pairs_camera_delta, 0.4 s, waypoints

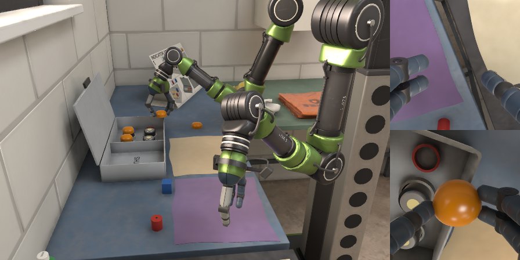R -145 -74 1382, 2 91 42, 87 -22 45, 39, tips 0 -27 144, 12 29 146, -12 29 146. L 81 183 753, 1 91 40, -36 38 -85, 52, tips 0 35 146, 12 -34 146, -12 -34 146. Base. Camera 594, -1 -91 -41

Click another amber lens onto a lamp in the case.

R: position x=-33 y=+46 z=-94 rotation rx=-0.3 ry=-14.7 rz=-6.7 grip=-15 thumb thumb_x=+0 thumb_y=+20 thumb_z=-6 index index_x=+0 index_y=-18 index_z=-5 middle middle_x=+0 middle_y=-18 middle_z=-5 | L: position x=+0 y=+0 z=+0 grip=+1 thumb thumb_x=+0 thumb_y=+0 thumb_z=+0 index index_x=+0 index_y=-1 index_z=+0 middle middle_x=+0 middle_y=+0 middle_z=+0 | base forward=+0 left=+0 turn_left=+0.0
